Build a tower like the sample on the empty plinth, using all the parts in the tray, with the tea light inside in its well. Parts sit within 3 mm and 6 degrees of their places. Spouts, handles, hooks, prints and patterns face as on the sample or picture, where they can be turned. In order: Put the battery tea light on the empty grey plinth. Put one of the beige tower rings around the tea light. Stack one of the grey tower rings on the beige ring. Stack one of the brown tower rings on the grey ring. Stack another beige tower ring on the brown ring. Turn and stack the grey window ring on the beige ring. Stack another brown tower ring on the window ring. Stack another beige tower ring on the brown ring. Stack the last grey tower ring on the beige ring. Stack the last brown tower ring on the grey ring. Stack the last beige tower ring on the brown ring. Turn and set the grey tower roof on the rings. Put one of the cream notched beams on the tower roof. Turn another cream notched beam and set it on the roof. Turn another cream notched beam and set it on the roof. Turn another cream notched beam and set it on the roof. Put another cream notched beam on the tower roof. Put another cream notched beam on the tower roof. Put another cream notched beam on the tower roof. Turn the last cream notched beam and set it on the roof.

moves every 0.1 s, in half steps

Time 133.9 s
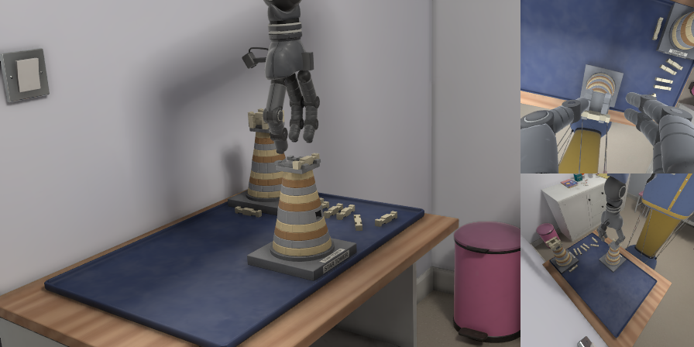C515 R509568556500600500546500589061t500457677i515541678m485541678e589442617

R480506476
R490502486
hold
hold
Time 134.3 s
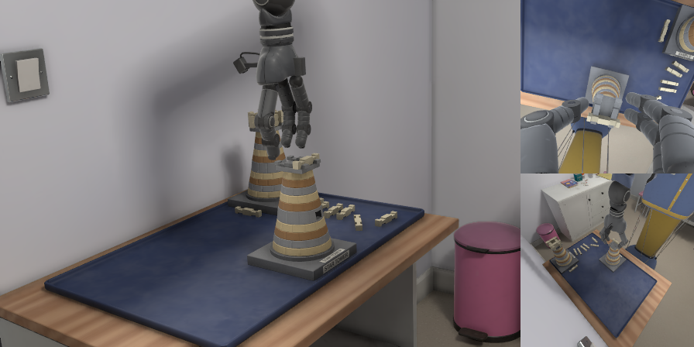C515 R506569553500600500546500589061t500457677i515541678m485541678e585443615

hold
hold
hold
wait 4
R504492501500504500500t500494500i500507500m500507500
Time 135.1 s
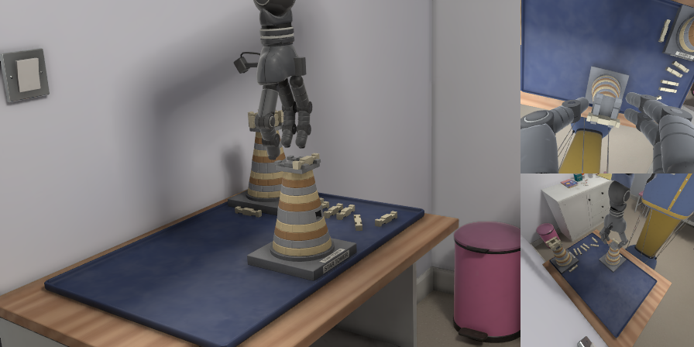C515 R506569553500600500546500589061t500457677i515541678m485541678e585443615

R507488504500508500500
R513488509500514500500m500505500
R517488512500520500500
R521488518500526500500
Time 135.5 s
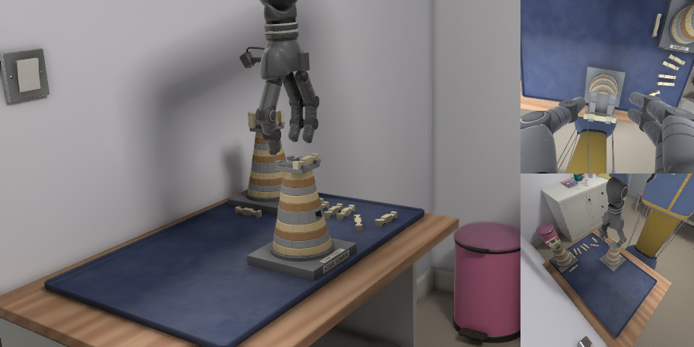C515 R509567555500600500555500583073t500452676i515547678m485547678e589443617

R523488519500530500500
R526492520500534500500
R526496520502534500500
R526500520502534500500e531508517
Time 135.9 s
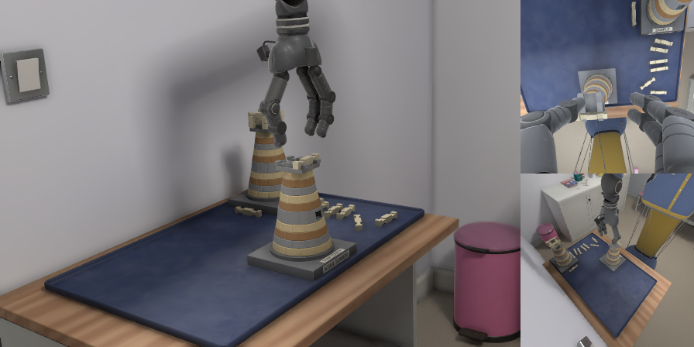C515 R514566561500600500574500567073t500451676i515547678m485547678e596444622

R523502519500536500500e531508515
R523506519500536500500
R523510517502534500500
R520514516502534500500
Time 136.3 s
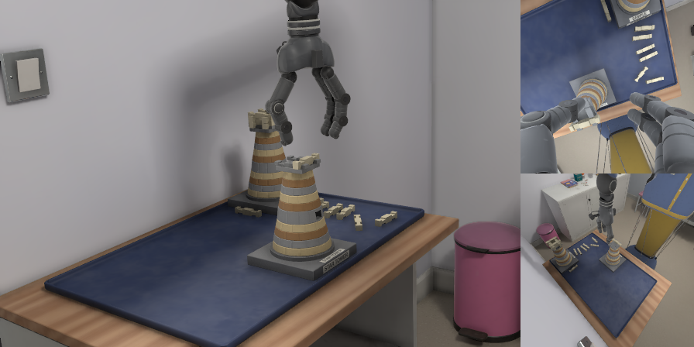C515 R519567565500600500590500544073t500451676i515547678m485547678e602446625

R518518516500536500500
R518522514500536500500
R517524512500534500500
R515524513500534500500e515520511
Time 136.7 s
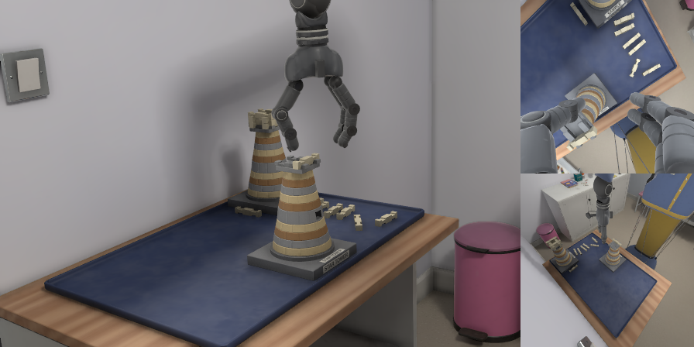C515 R523572569500600500598500521073t500451676i515547678m485547678e606451628

R515522513502536500500
R517522512502536500500
R517524512500534500500
R517524512500534500500
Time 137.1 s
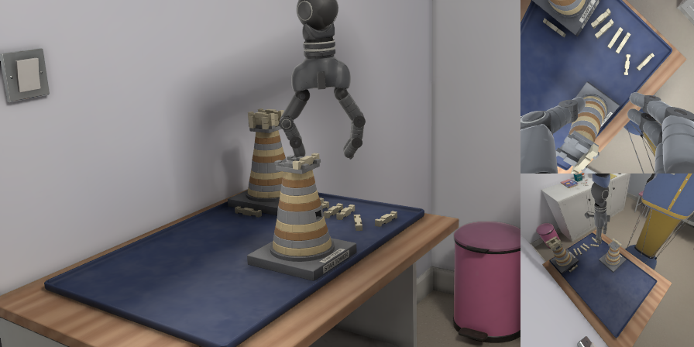C515 R526578572500600500600500494073t500451676i515547678m485547678e610456631

R515524513500536500500
R515524513502536500500
R517524512502534500500
R517522510500534502500e521520509
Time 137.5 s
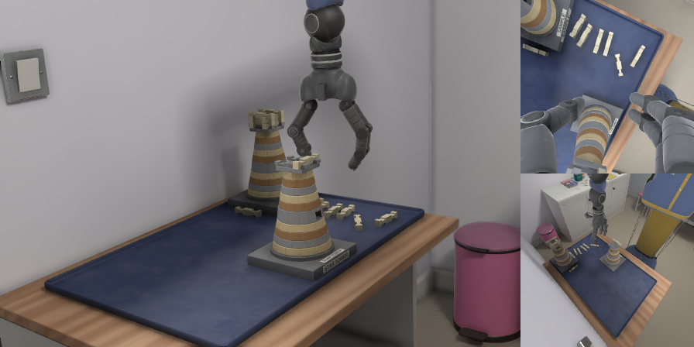C515 R530584576501600500594499467073t500451676i515547678m485547678e613461633

R517522512500536502500e523516509
R517524512500536500500e521522509
R517524512500534500500
R516524515502534500500
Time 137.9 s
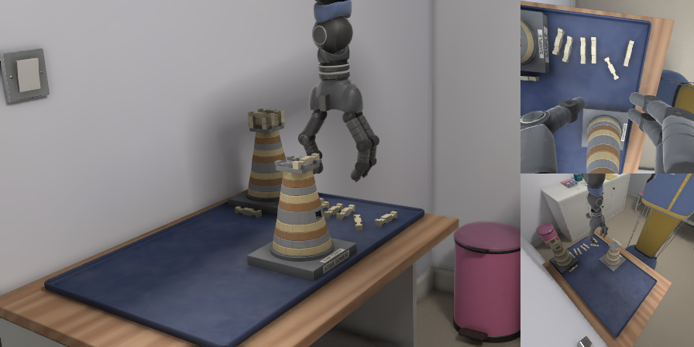C515 R533590579500600500582500442073t500451676i515547678m485547678e617465635

R516524515502534500500
R517524512500536500500
R517522512500536500500
R515522513500534500500
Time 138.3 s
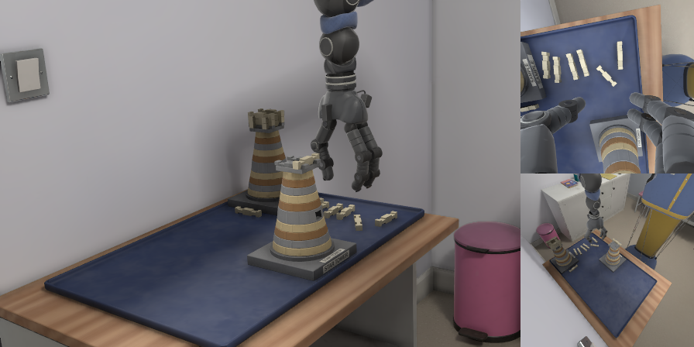C515 R537596584500600500560500420073t500451676i515547678m485547678e621470637

R515524513500534500500
R515524513502536500500e520518507
R517524512502536500500e516516504
R517526512500534500500
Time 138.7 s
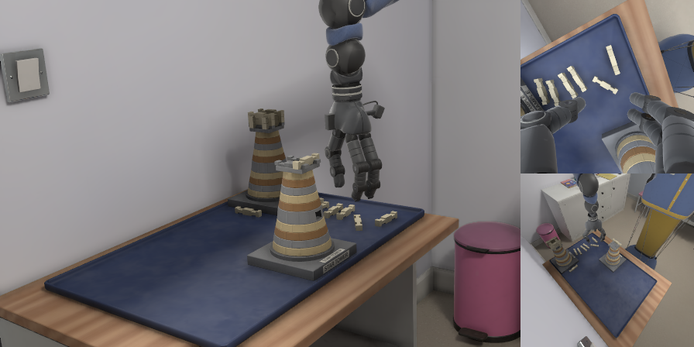C515 R541602587501600500536500407073t500451676i515547678m485547678e625474638

R515530513500530502500
R515530511502526501500
R512524507500522500500
R509520504500516500500
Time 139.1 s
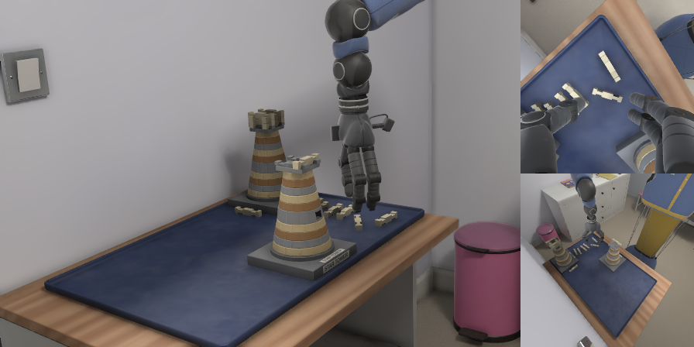C515 R544608590500600500518500402073t500451676i515547678m485547678e629479639

R507514502500510500500
R504506501
hold
R500498498
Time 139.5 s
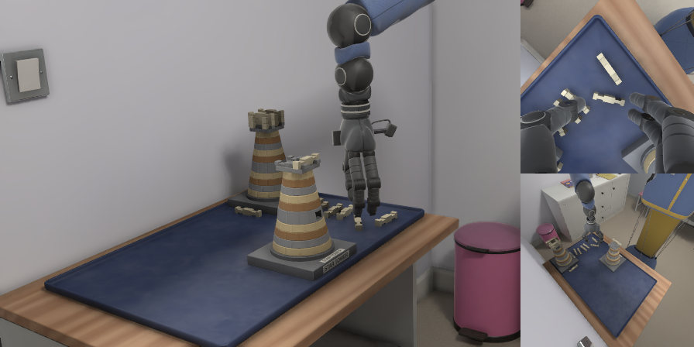C515 R545611591500600499512499401073t500451676i515547678m485547678e630481640

hold
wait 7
R505506495502502501500
R509516494
R509526496500500502500
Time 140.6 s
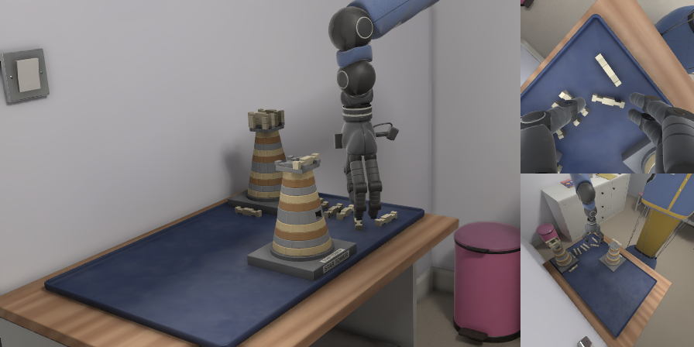C515 R545613590500600500511500401073t500451676i515547678m485547678e630483640

R507530496e504516501
R503524497
R500514498t500504500i500496500m500496500
R499508496t500505500i500495500m500495500
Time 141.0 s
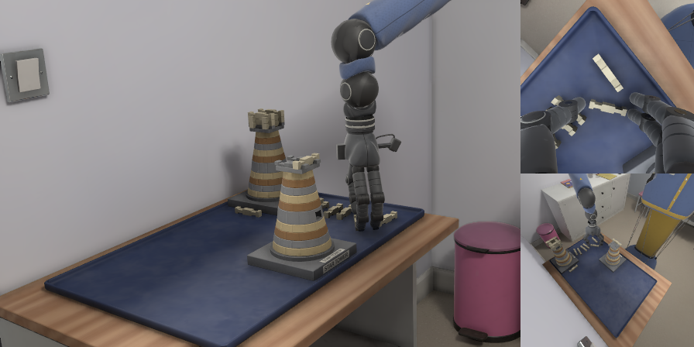C515 R546619590499600500511500401072t500452677i515547678m485547678e630485640

Rt500505500i500495500m500495500
R501498498t500502500i500499500m500498500
Rt500505499i500496499m500496499
Rt500508499i500494499m500494499
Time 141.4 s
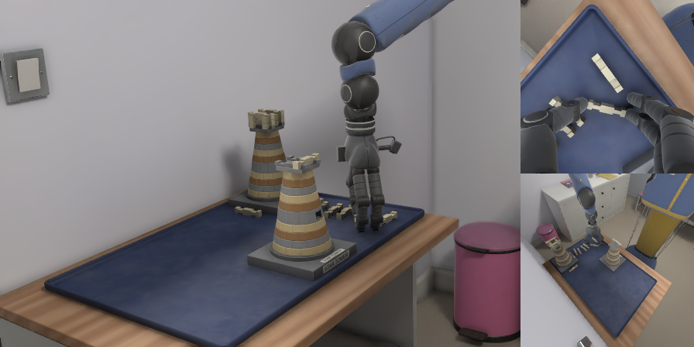C515 R546620590499600500511500401064t500456676i515542678m485543678e630486640

Rm500494499
Rt500508499i500495500m500492499
Rt500506499i500498500m500493499
R500496498500502500500t500503500i500501501m500494500
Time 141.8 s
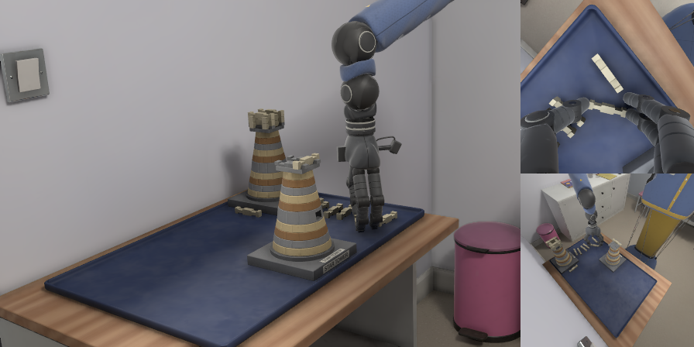C515 R546620590499600500511500401059t500459676i515536677m485543678e630486640

R500494498500506500500t500502500m500495500
R501492498500510500500t500501500i500502500
R500490498500516500500i500502500m500496500
R498488499500520500500
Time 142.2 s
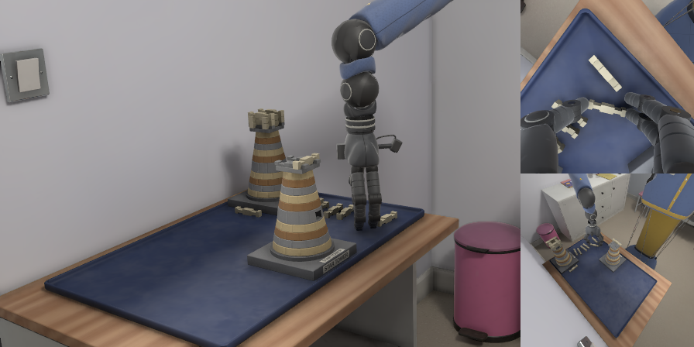C515 R546619590499600500503500400061t500457677i515539678m485543678e630486640

R497488497500526500500
R497486497502532500500t500501500i500501500m500497499
R496488499502534500500
R492490500500536500500i500501500
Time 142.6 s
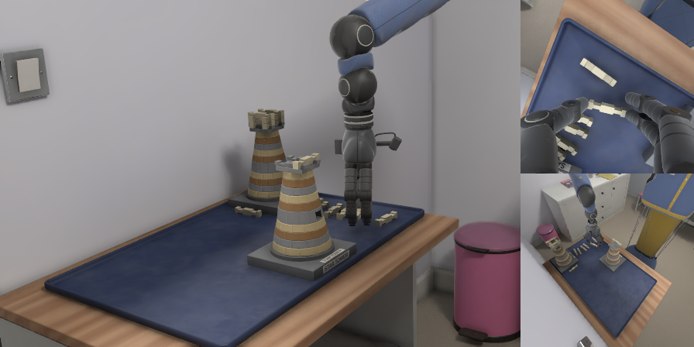C515 R546617590499600500480500402062t500457677i515540678m485543678e630486640

R491492498500536500500t500502500m500497500e498498500
R491492498500534500500t500503500i500499500m500496500e491498498
R491492498500534500500t500504499m500495500e496502499
R491494498500536500500
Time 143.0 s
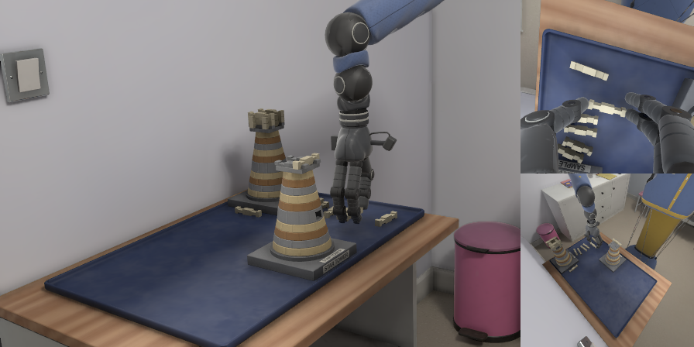C515 R543616591499600500451500413061t500457677i515539678m485543678e629485640

R494494499500536500500m500496500
R492492500502534500500t500502500
R491494498502534500500i500501500m500496499
R489494499500536500500t500501500m500497499
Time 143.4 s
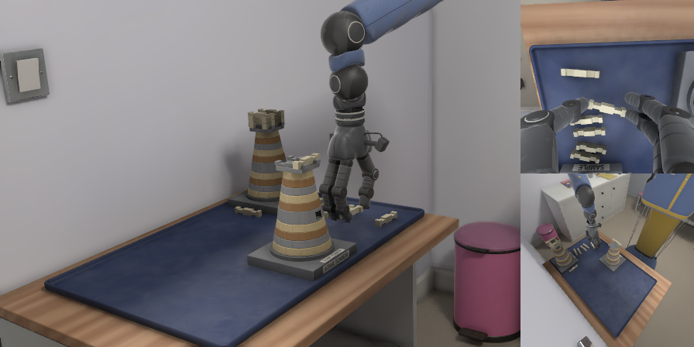C515 R541615591500600501432500427062t500457677i515539678m485543679e627487640

R491494498500536500500e496504499
R493494498500534500500e496500499
R491492498500534500500t500503500m500496500
R491492498500534500500i500499500
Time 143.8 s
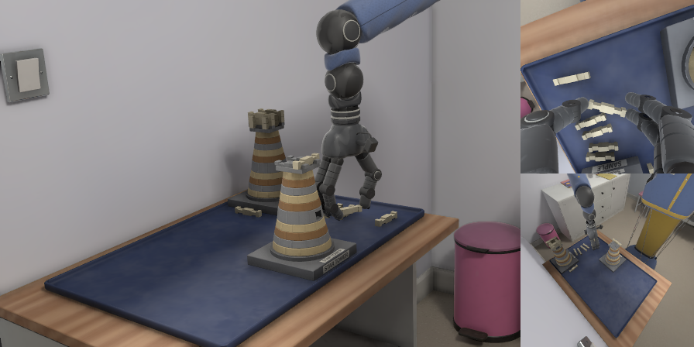C515 R539614591500600500413500451062t500457677i515540678m485543678e626487639

R492492500500536500500m500495500
R492494500500536500500t500503499m500496499
R491494498500534500500
R489492499500534500500t500502500i500501500m500497500
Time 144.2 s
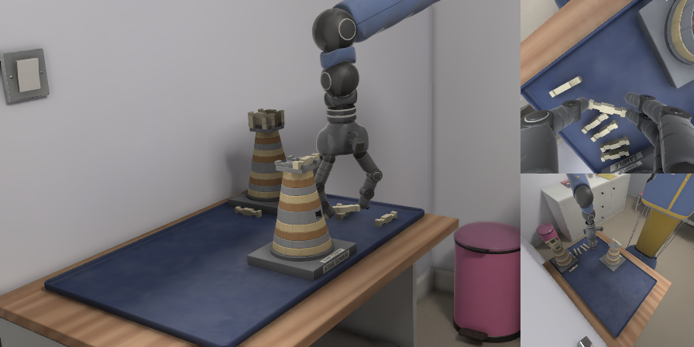C515 R537613591500600500403500477061t500457677i515539678m485543678e625488639

R490494500494532501500t500502500m500497500
R492498500486530501500e524510504
R494500501480528503500e536512505
R492500502476524504500
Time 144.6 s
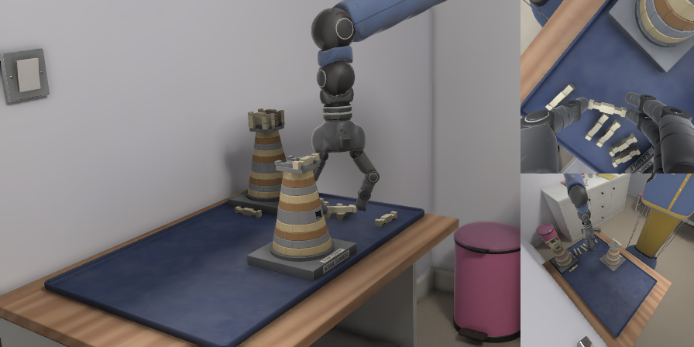C515 R535613592499600491400499497062t500457677i515540678m485543678e629490640

R494500501471520507500
R494498501469518510500
R497500503469514510500
R499500502467510510500
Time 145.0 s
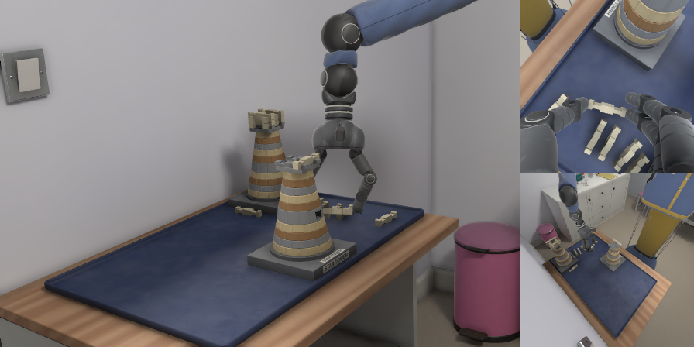C515 R534613592492595469401495512062t500457677i515540678m485543678e641495641

R500502502468506512500
R500504502468502512500
R502504501468500512500e536522497
R502504501468500512500
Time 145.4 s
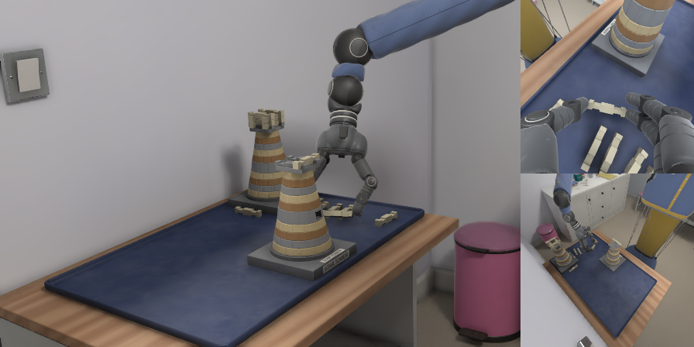C515 R533614592484583447402491516062t500457677i515540678m485543678e650501641

R500502502468500512500
R500504500468500512500
R500506500468500512500
R502506500468500512500
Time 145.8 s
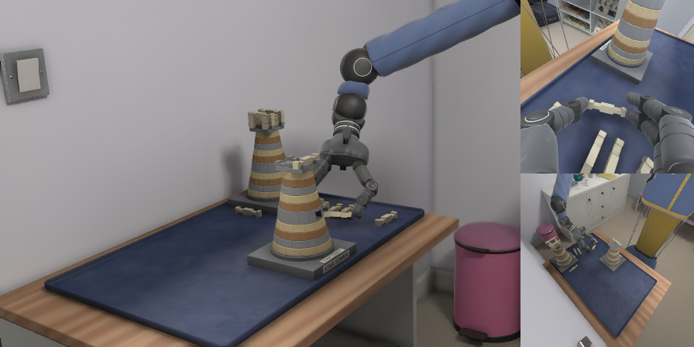C515 R533616593477564427403487519062t500457677i515540678m485543678e654508641

R502506500468500512500
R502506500468500512500
R502510500472502511500
R500512500478502510500
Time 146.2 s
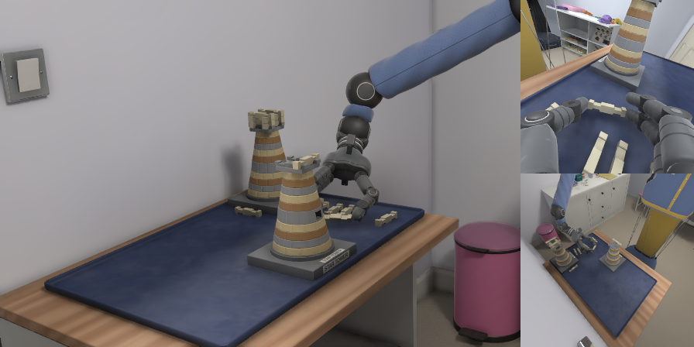C515 R534617593473546415404484522062t500457677i515540678m485543678e654516639

R500512498487500505500
R499510496
hold
R501498498
